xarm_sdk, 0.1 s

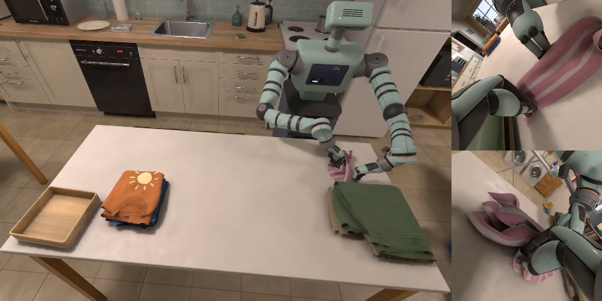R 559 -9 834, 2 4 -100, 45 89 4, 0, tips 15 38 102, 19 47 105, 6 42 104. L 648 68 834, 0 -4 -100, -9 99 -4, 0, tips 11 -43 103, 18 -38 104, 3 -40 105. Base. Camera 1315 -473 1610, -72 -3 -70, -6 100 2
right.set_servo_cartesian([558.7, -8.6, 833.5, 177.5, 0.1, 153.0])
right.set_gripper_position(0)
right.move_thumb(14.5, 37.9, 102.1)
right.move_index(19.0, 46.8, 105.4)
right.move_middle(6.3, 42.0, 103.7)
left.set_servo_cartesian([647.8, 67.9, 834.4, -177.5, -0.3, -174.8])
left.set_gripper_position(0)
left.move_thumb(11.2, -43.0, 103.3)
left.move_index(18.0, -38.4, 104.2)
left.move_middle(2.8, -39.7, 105.3)
base.move(0.0, 0.0, 0.0)

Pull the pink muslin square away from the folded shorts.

right.set_servo_cartesian([557.9, -11.6, 839.8, 177.5, 0.0, 153.0])
right.move_thumb(17.4, 63.5, 86.8)
right.move_index(15.9, 24.2, 93.3)
right.move_middle(4.5, 33.8, 99.3)
left.set_servo_cartesian([646.9, 68.8, 841.4, -177.5, -0.3, -174.8])
left.move_thumb(17.4, -74.0, 84.2)
left.move_index(14.0, -17.4, 91.2)
left.move_middle(4.9, -27.4, 97.9)
base.move(0.0, 0.2, 0.0)
